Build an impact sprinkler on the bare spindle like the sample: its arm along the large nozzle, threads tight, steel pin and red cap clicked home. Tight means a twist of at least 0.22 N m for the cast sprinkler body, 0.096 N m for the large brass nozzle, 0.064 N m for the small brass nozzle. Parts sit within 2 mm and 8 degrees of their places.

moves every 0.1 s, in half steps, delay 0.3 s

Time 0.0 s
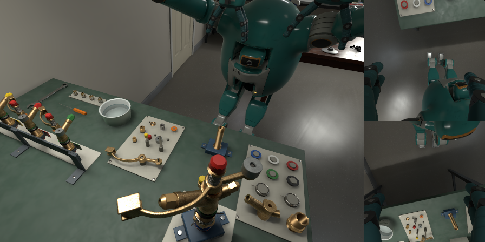C543 R541559435501600499583499445126t500425646i512574647m488574647e475528461 L595548393500600501417500555126t500575645i512426647m488426647e666512379

hold
B502498501
B506494504
B512488508
B518481512
B523476515
B527472518
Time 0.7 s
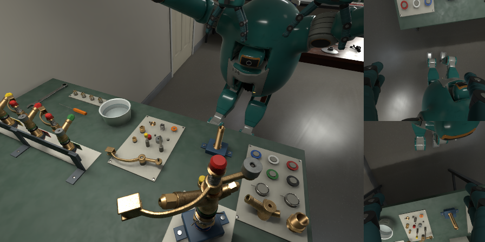C543 R540559435500600499584499446126t500425646i512574647m488574647e474528460 L595548393500600501416499555126t500575645i512426647m488426647e665512379

B531469521
B533467522
B534466523
B534466522
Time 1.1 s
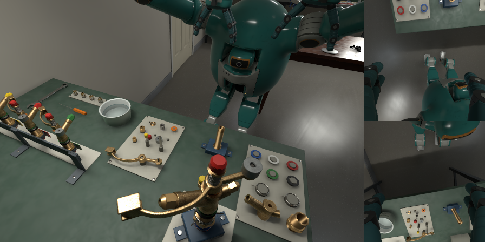C543 R527559429501600499586499450126t500425646i512574647m488574647e462528452 L584548390500600501414499550126t500575645i512426647m488426647e656512380

B533467522
B530469520
B526473518
B522477515
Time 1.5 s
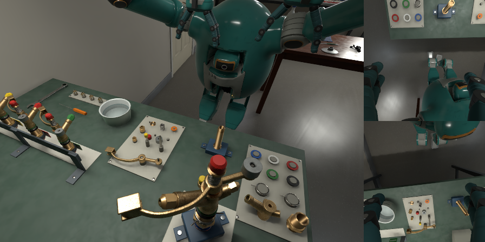C543 R510559420501600500590499456126t500425646i512574647m488574647e444528439 L570548385500600501410500544126t500575645i512426647m488426647e643512379

B517483511
B512488507
B506494504
hold
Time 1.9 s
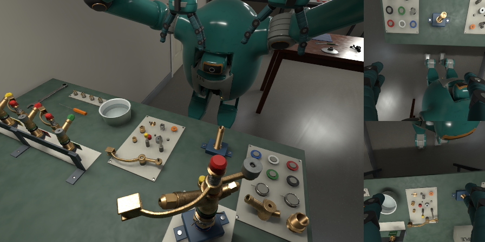C543 R498559412501600500592499460126t500425646i512574647m488574647e430528427 L559548380500600501408500540126t500575645i512426647m488426647e632512379

hold
hold
hold
hold
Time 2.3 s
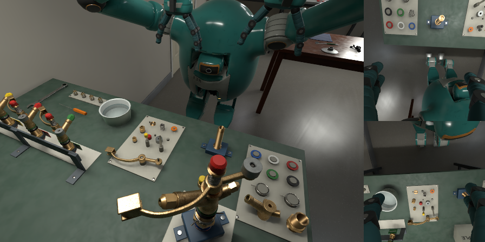C543 R496559411501600500592499461126t500425646i512574647m488574647e427528424 L558548380500600501408500539126t500575645i512426647m488426647e629512378

hold
hold
hold
hold
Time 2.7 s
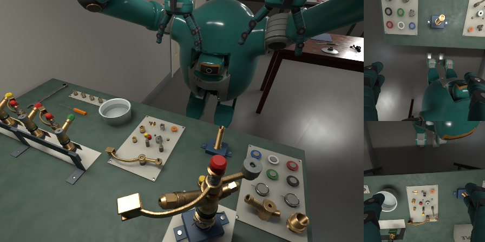C543 R496559411501600500592499461126t500425646i512574647m488574647e427528424 L558548379500600501408500539126t500575645i512426647m488426647e629512378

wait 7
R494502497500524500500 L510522487500494500500t500494500i500506500m500506500e511520492
R489506492500550500500 L521548473500488500500t500488500i500512500m500512500e524536490
R484506487500576500500 L530566462500480500500t500488500i500512500m500512500
R482508487500594500500 L534576458500476500500t500490500i500511500m500511500
R479508487500600500500e484482533 L538584453500476500500t500493500i500511500m500511500
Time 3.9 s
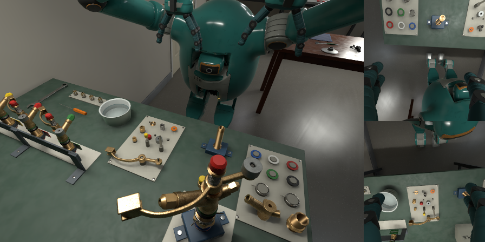C543 R496559411501600500589499455126t500425646i512574647m488574647e426528424 L558550379500600501407500537126t500574646i512427647m488427647e630514378

R477508486500602500500e484480535 L540588452499474499500t500495500i500511500m500511500
R476508484500604500500e487482533 L540588449499474499500t500495500i500511500m500511500
R476510484500602500500e487486530 L540588449499474501500t500494499i500511498m500511498
R476512484500602500500e492484528 L540590449499476501500t500492500i500511494m500511494
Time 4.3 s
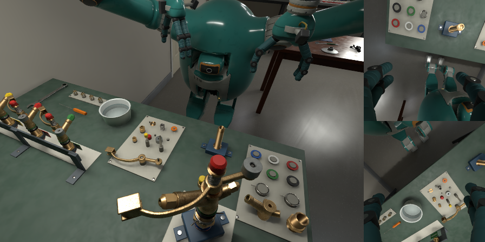C543 R492561408501600500544500410126t500425646i512574647m488574647e423525430 L565566370500600501402499522100t500560646i512442647m488442647e638523378

R475510483500604500500 L540590449499476499500t500492500i500512489m500512489
R475510483500602500500 L540590449499474499500t500491499i500513486m500513486
R475512483501602501500 L540590449500474500500t500491495i500511489m500511489
R475510483500602503500e496486521 L540590449499474501500t500491491i500503494m500503494
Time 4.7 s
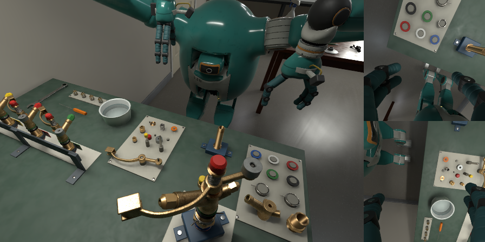C543 R486563404501600500460500408126t500425646i512574647m488574647e420521438 L575588357500600501400500501076t500552646i512459643m488459643e647532381

R475510483499604501500e497486523 L541588450497474500500t500491488i500502498m500502498
R476510484499602501500e494492520 L538584453499474499500t500489488
R475512483500602500500e496494516 L534580455499476499500t500491497i500503499m500503499
R475510483500604500500e497492514 L528568460497480500500t500493503i500508497m500508497
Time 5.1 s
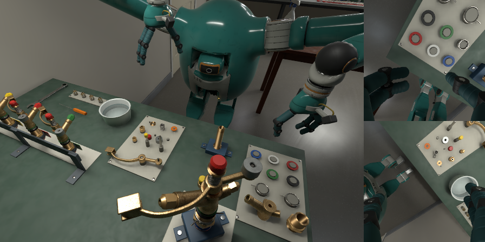C543 R481565400500600500411500453126t500425646i512574647m488574647e419519441 L583605348500600501401500483054t500541641i512471631m488471631e648536382

R475510483500604500500e497492514 L523552472499484501500t500504503i500501500m500501500
R476510484500602503500e500492511 L513528484500490500500t500501496
R476510484500602503500e500494508 Lt500500494
R476510484500602500500e497496511 L500500500t500499497i500500501m500500501
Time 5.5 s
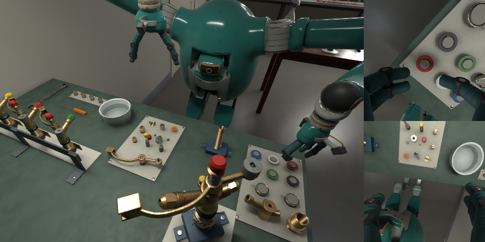C543 R475568396501600500404501529126t500425646i512574647m488574647e418518445 L590623338500600500406500466040t500530634i512473630m488473630e648539379

R476508484500602500500e501492510 Lt500494498i500506498m500506498
R477510486501602501500e501492507 Lt500498499i500499500m500499500
R482506487500600503500e503492506 Lt500500499
R484506490499588501500e503492506 Lt500502500
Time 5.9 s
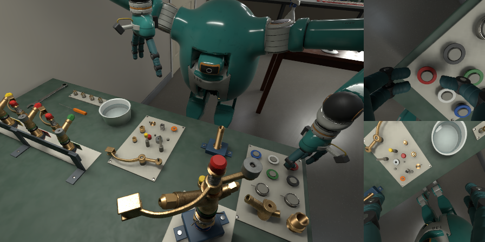C543 R469570393501600500460500592126t500425646i512574647m488574647e418516448 L592626336500600500408500462041t500531630i512473631m488473631e647540378

R489508492499570501500e501496504
R492502494500540500500e501496501
hold
hold
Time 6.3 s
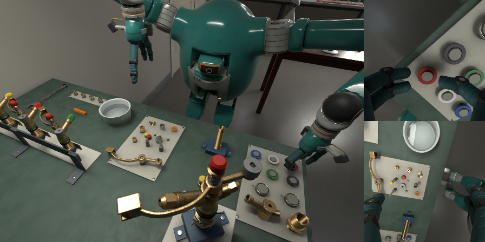C543 R465572390500600500521500598126t500425646i512574647m488574647e418515449 L592626336500600500407500462040t500529629i512472630m488472630e647540379

hold
L492508503
L486516506
L489528506
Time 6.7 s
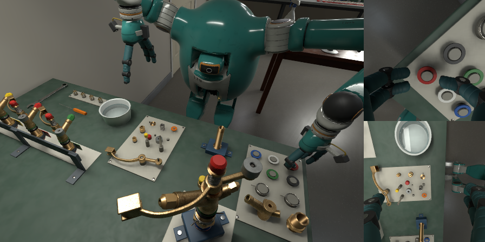C543 R464572389500600500538500592126t500425646i512574647m488574647e418514449 L592626336500600500407500462041t500530630i512472630m488472630e647540378

L496534501
L499526499
L501514499499500501500
L500506500
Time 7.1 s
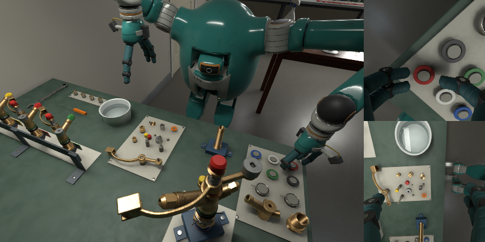C543 R464572389500600500538500592126t500425646i512574647m488574647e418514449 L590631337500600500407501462041t500530630i512472630m488472630e645541376

hold
hold
hold
Lt500493500i500508500m500508500
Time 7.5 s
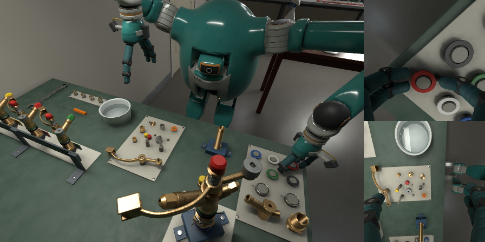C543 R464572390500600500538500593126t500425646i512574647m488574647e418514449 L590634337500600500407500462041t500530630i512472630m488472630e645542376

Li500512500m500512500
hold
Li500502500m500501500
Lt500500499m500500499
Lt500498498i500501499m500501499
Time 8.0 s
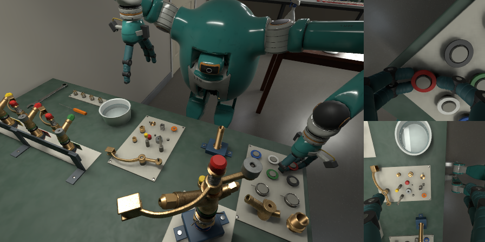C543 R464572389500600500538500593126t500425646i512574647m488574647e418514449 L590634337500600500407500462028t500525630i512480631m488479631e645542376

Lt500497497i500504498m500504498
Lt500497498
L500496500t500495499i500506498m500506498
L499490499
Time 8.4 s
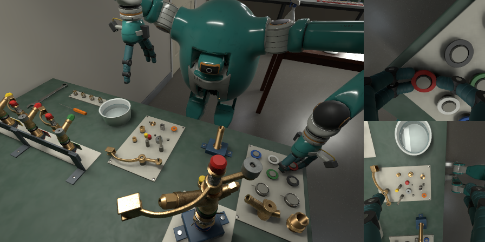C543 R464572389500600500538500593126t500425646i512574647m488574647e418514449 L590634337500600500407500462029t500525629i512479631m488478631e645542376

L499480499
L496474501500498500500
L479468507500492500500t500495498
L455464514500484500500e482486487
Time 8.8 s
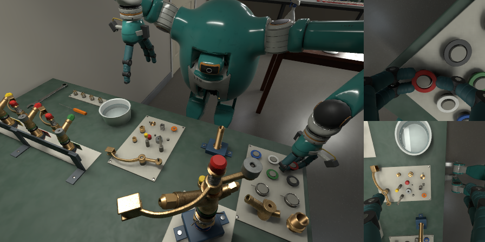C543 R464572389500600500538500593126t500425646i512574647m488574647e418514449 L590632337500600500407500462027t500524629i512480630m488480630e645541376

L435460520501476499500e472482477
L424460523501470499500e460484469
L415460526500466500500e455482466
L410460528500466500500e446482463
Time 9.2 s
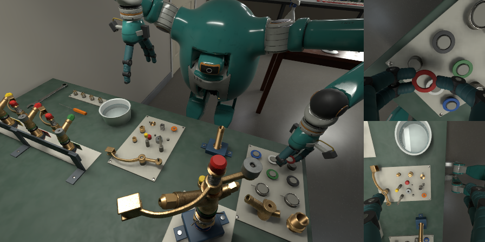C543 R464572389500600500538500593126t500425646i512574647m488574647e418514449 L581624339500600500412500452027t500524629i512480630m488480630e642539374

L407460528500466500500e441480463
L405460530501466501500e431478465
L407460528501466501500e429476469
L410466528500466500500e424476472
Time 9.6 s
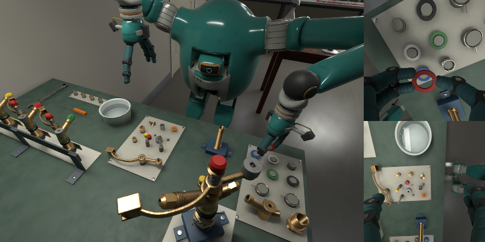C543 R464572389500600500538500593126t500425646i512574647m488574647e418514449 L565616345500600500425500434027t500524629i512480630m488480630e634536368

L412470526500466500500
L419474524500468503500
L429484520500472503500
L443492517500478500500
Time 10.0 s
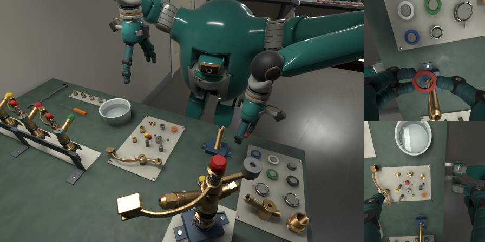C543 R464572389500600500538500593126t500425646i512574647m488574647e418514449 L545608351501600500444500417027t500524629i512480630m488480630e618531361

L467496510500486500500
L489498503
hold
hold
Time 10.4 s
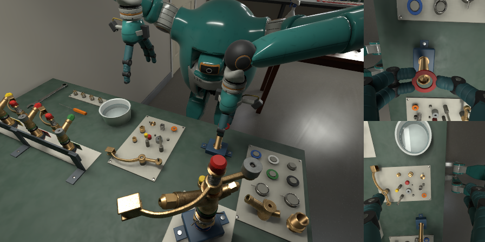C543 R464572389500600500538500593126t500425646i512574647m488574647e418514449 L531605355501600500461500408027t500524629i512480630m488480630e604528358

hold
hold
L501508501
L503518503
L503522503
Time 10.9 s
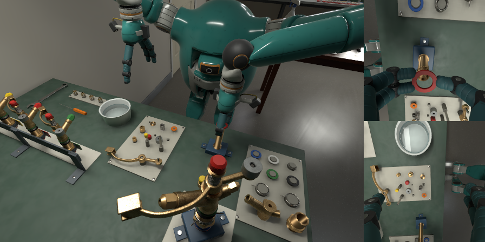C543 R464572389500600500538500593126t500425646i512574647m488574647e418514449 L530605355500600500462500408027t500524629i512480630m488480630e603528357

L501522501
L500530500e493508496
L500542500e489510494
L500558500
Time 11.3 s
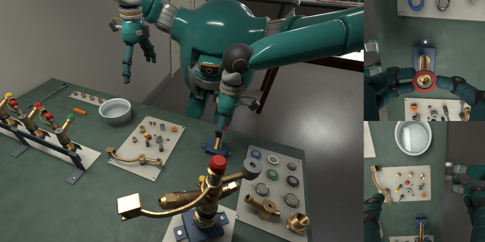C543 R464572389500600500538500593126t500425646i512574647m488574647e418514449 L531608355500600500462500408027t500524629i512480630m488480630e603529357

L500568500
L500560500
L499540499
L500520500
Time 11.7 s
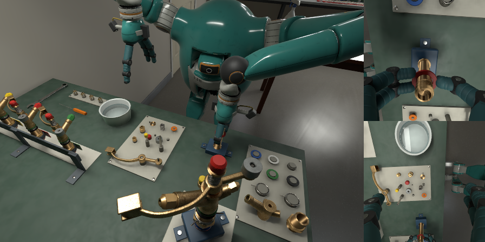C543 R464572390500600500538500592126t500425646i512574647m488574647e418514449 L531617355500600500462500408027t500524629i512480630m488480630e601532355

L500508500
hold
hold
L500498500t500496498i500503499m500503499
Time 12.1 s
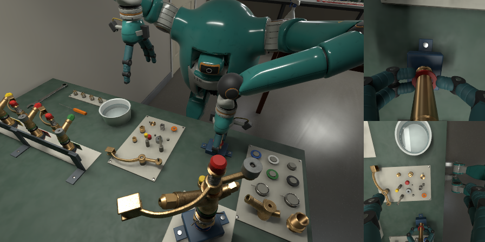C543 R464572389500600500538500593126t500425646i512574647m488574647e418514449 L531626355500600500462500408027t500524629i512480630m488480630e599537354

L500496500t500499500i500501500m500501500
Lt500501500i500499500m500499500
L500498500t500502500i500498500m500498500
L500494500t500503500i500497500m500497500
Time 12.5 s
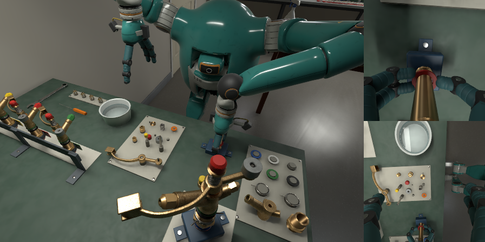C543 R464572389500600500538500593126t500425646i512574647m488574647e418514449 L531626355500600500462500408028t500525629i512480631m488480630e599537354

L504488499500498500500t500504501i500496500m500496500
L527492493500490500500t500505500i500493500m500494500
L552498484500482500500t500502500
L578506479500472500500
